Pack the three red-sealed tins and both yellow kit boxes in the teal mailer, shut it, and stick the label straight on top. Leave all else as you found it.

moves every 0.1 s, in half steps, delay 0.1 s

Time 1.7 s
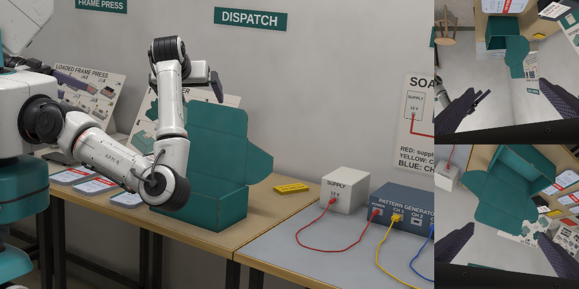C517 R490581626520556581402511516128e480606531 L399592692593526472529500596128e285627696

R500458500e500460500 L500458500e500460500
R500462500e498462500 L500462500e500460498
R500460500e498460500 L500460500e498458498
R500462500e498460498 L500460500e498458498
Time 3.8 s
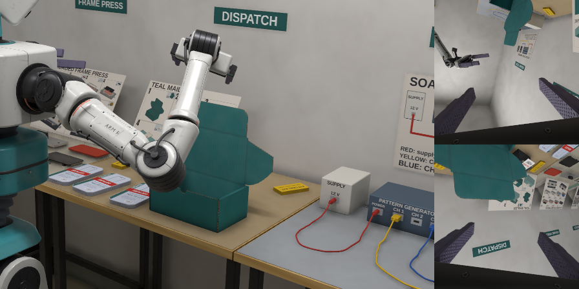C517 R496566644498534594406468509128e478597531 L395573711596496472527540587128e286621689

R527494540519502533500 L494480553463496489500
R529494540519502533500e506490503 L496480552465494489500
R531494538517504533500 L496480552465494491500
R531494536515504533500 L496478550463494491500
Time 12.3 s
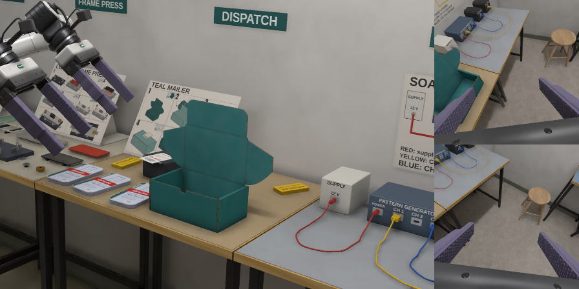C517 R440581514570570490486500401128e365551453 L450581594570571491486500401128e394551673

R498500500500498500500
hold
hold
hold
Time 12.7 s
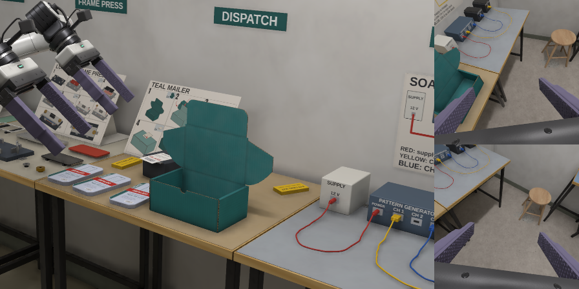C517 R439581514570570491487500401128e365551453 L450581594570571490486500401128e394551673

hold
B504500500
B513500500
B523500500
B533500500
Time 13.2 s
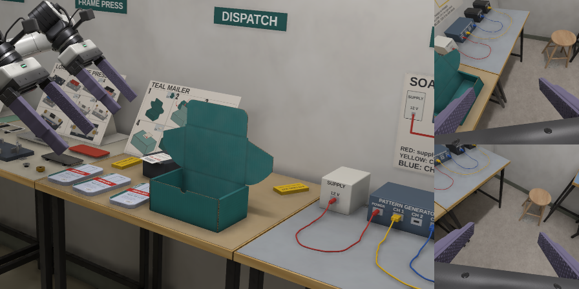C517 R444581514571570491487500401128e370551452 L455581593570571490486500401128e399551672

B541500500
B548500501
B554500501
B560500500
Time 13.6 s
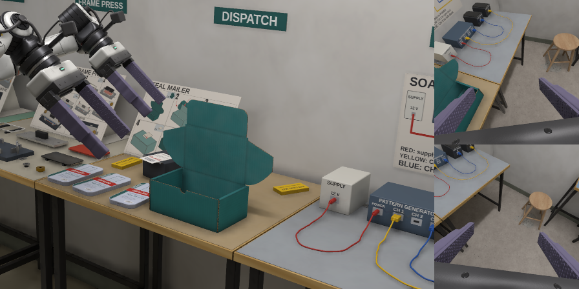C517 R465581511570570491487500401128e391551449 L475581590570571491487500401128e420551669

B563500500
B566500500
B567500501
B566500501
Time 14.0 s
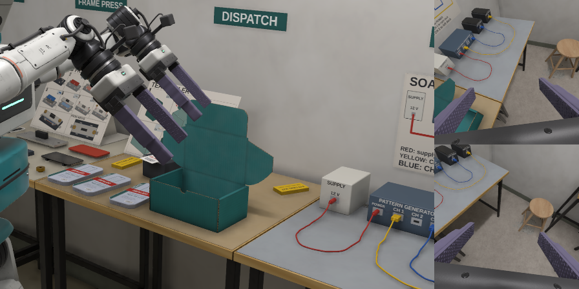C517 R494581507570570491487500401128e420551446 L504581587570571491487500401128e448551666

B564500500
B560500500
B556500500
B550500501
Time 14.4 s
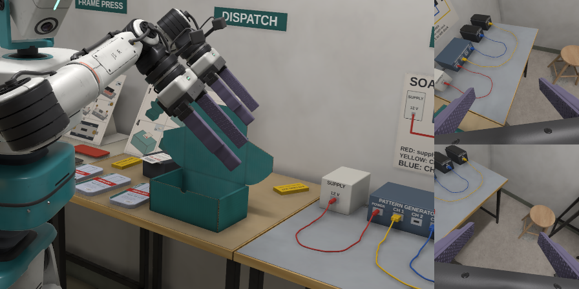C517 R521581504570571491487500401128e447551442 L532581583570571491487500401128e475551662

B543500501
B534500500
B525500500
B516500500
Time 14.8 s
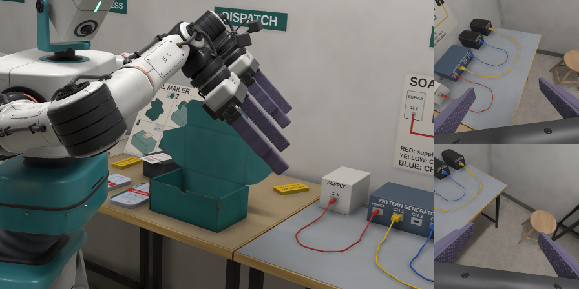C517 R536581502570571491487500401128e460551440 L547581581570571491487500401128e489551661

B507500500
B502500503
B501500509
B503500517
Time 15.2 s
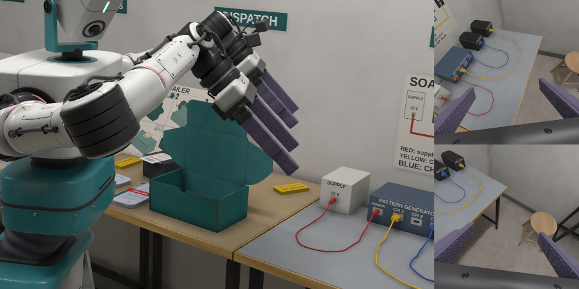C517 R539581503571570492489500401128e466551440 L549581583570571492488500401128e492551661

B505500524
R502500502 B506500531
L500500502 B507500537
R500500502 B508501544
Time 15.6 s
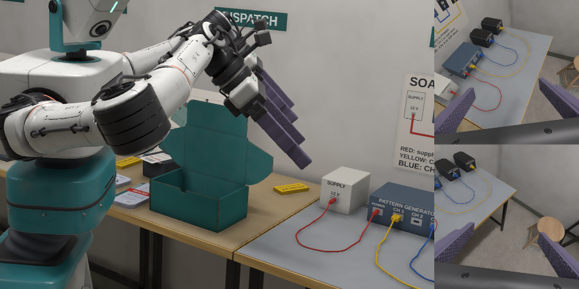C517 R547581515571570499498500400128e479551446 L548581595571571498497500400128e484551668

B509501550
L500502502 B509500555
B510500560
B511501565
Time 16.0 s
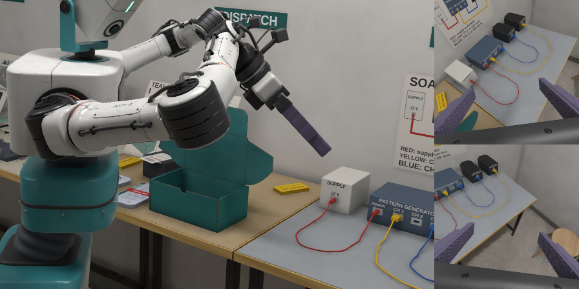C517 R556581539570571511515500401128e502551459 L544581618570571510514500401128e469551678

R500500502 L500500502 B512501569
B513501573
B513501576
B513501579
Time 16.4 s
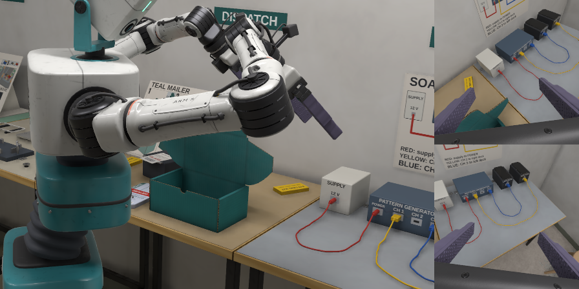C517 R562581567567571524534500406128e521551475 L535581643567571523533500406128e452551686

B514501580
B514501581
L500500500 B514501582
B514501582
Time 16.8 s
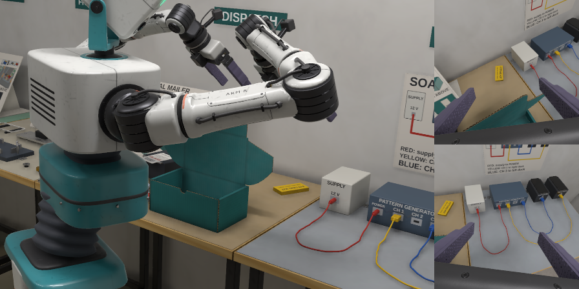C517 R562581604559571540556500417128e544551505 L517581671559571539555500417128e426551692

B514501581
B514501580
B513501578
B513501575
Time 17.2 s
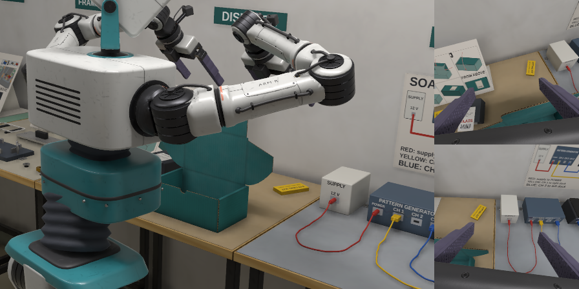C517 R550581644545571554577500436128e562551548 L488581695546571554576500435128e391551690

B512501572
B512501568
B511501564
B510500559
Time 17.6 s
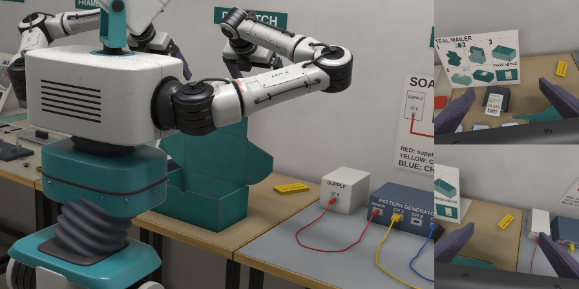C517 R536581669534571562587500451128e566551573 L466581707535571562587500451128e374551685

B509500554
B508500548
L502500500 B507501542
B506500536
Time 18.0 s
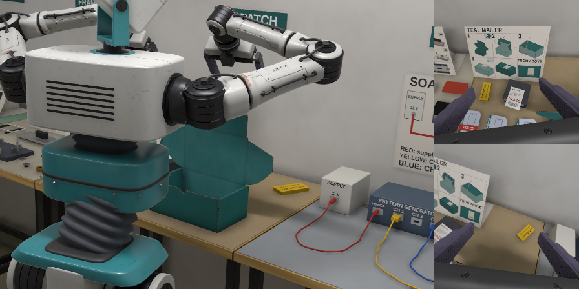C517 R521581687524571567594500466128e565551599 L445581714524571566594500466128e357551677

B505500529
R502500498 B504500522
B503500515
R502500498 L502500500 B501500508
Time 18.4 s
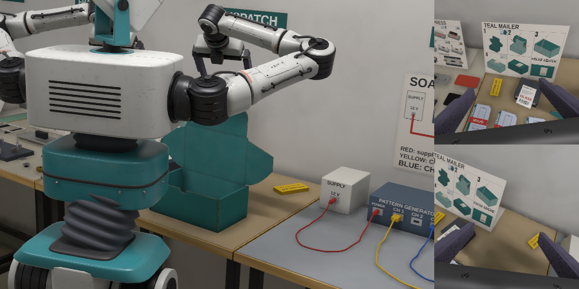C517 R511581696518571569597500475128e563551614 L434581716518571568597500474128e348551670

hold
hold
hold
R500500502
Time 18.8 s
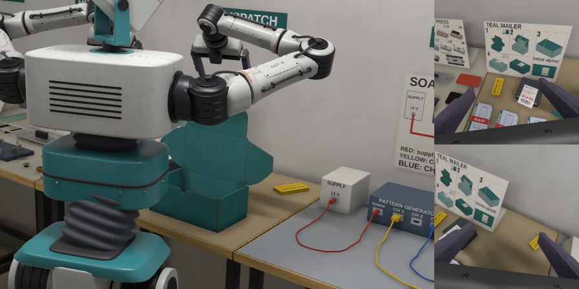C517 R511581696518570569597500475128e563551614 L434581716518571568597500474128e348551670

hold
hold
hold
L492526495496506502500
L481556490492510505500
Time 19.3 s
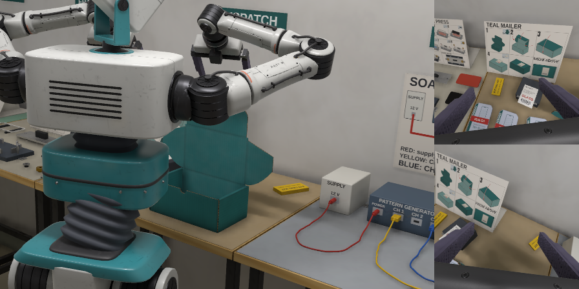C517 R511581696518570569597500475128e563551614 L434581716518571568597500474128e348551670

L473578484488514505500
L468590481485518507500
L466596479485522507500
L464596477485522507500e449536466
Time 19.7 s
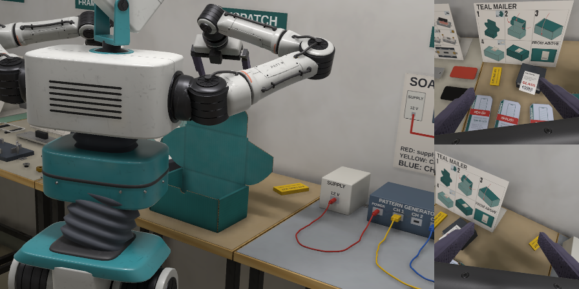C517 R511581696518570569597500475128e563551614 L428597713522577560593502464128e340559667

L464598477485520507500
L466596479485518507500
L466598479485518507500
L468598481487518507500
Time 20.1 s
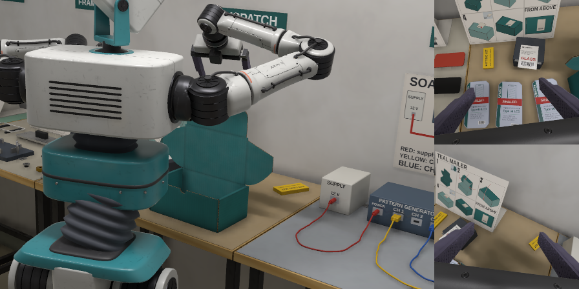C517 R511581696518570569597500475128e563551614 L419621707526585545585502448128e328569659

L468596483487516507500
L473590484489514507500
L479574486490512505500e493512491
L485552489494508502500
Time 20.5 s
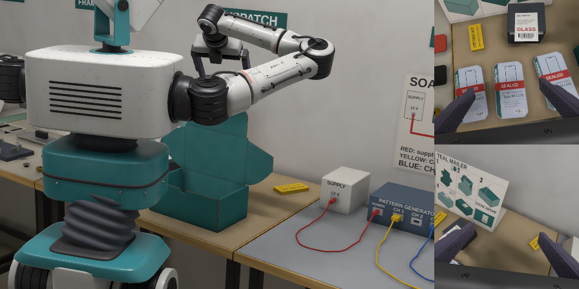C517 R511581696518570569597500475128e563551614 L413642703526590534578500438128e325575655

L492526497498504502500
hold
L500500500
hold
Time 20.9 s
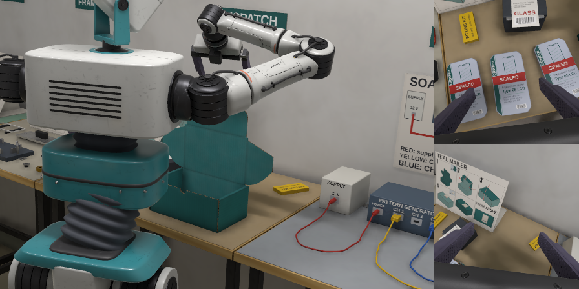C517 R511581696518570569597500475128e563551614 L412647703526591531576500436128e325575655

L500502500
L504522504
L511544507
L515562509500498500500
L517572511
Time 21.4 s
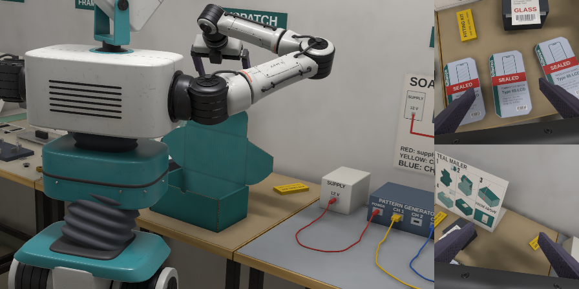C517 R511581696518570569597500475128e563551614 L413654704526591531577500436128e327579657

L517570511
L513562511
L509548511e517518513
L505536510500500500460e513508511
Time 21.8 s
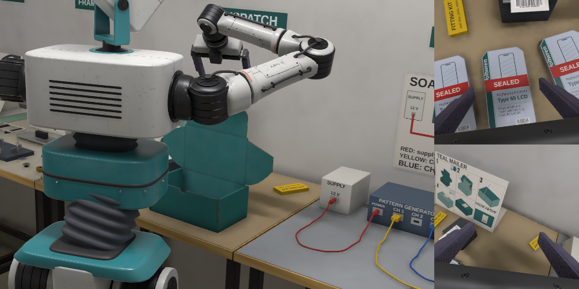C517 R511581696518570569597500475128e563551614 L416669706526591531577500436128e332584661

L504522506500500500460
L502512502500500500460
hold
hold
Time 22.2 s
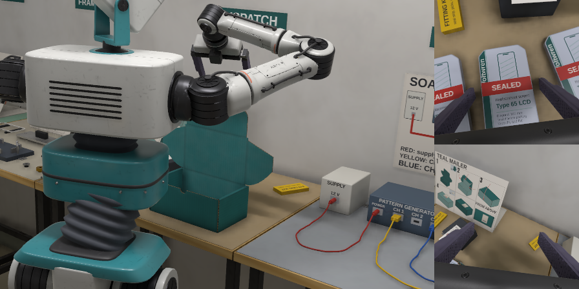C517 R511581696518570569597500475128e563551614 L417673707526591531577500436128e334585662

L500500500500500500460
L500500500500500500490
L500500500500500500490
L500500500500500500490
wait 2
L504474496500504498500
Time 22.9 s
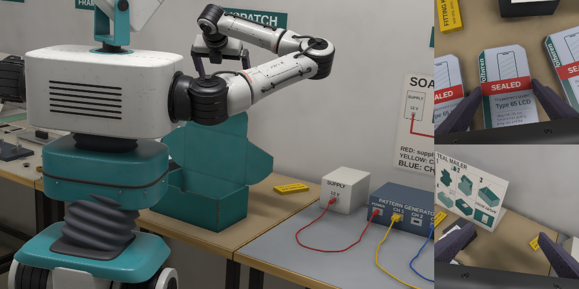C517 R511581696518570569597500475128e563551614 L417673707526591531577500436099e333585662

L509446489498510498500
L520436478496520498500
L529440467496530498500
L535444459498536498500
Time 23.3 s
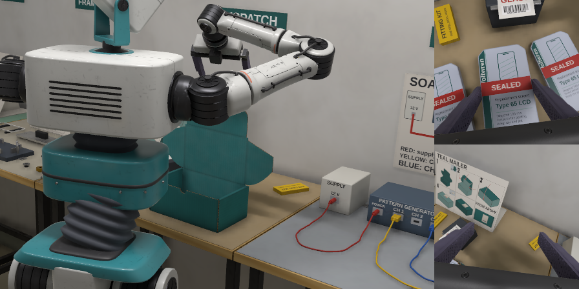C517 R511581696518570569597500475128e563551614 L420662703530592526569498428099e332582661

L536448455498538500500
L540454455498536500500
L542458452500536500500
L546462450502536500500e515480517
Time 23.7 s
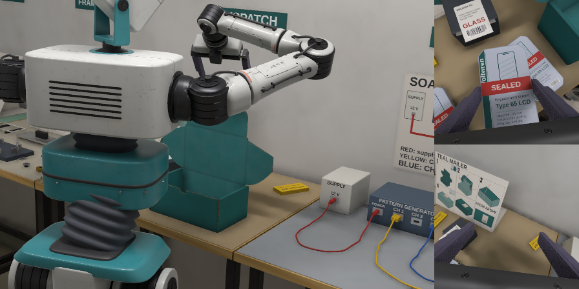C517 R511581696518570569597500475128e563551614 L430650692537592515543497410099e333577663

L548466448502536500500
L552472448502536500500
L554476447502536500500
L560480449504536500500
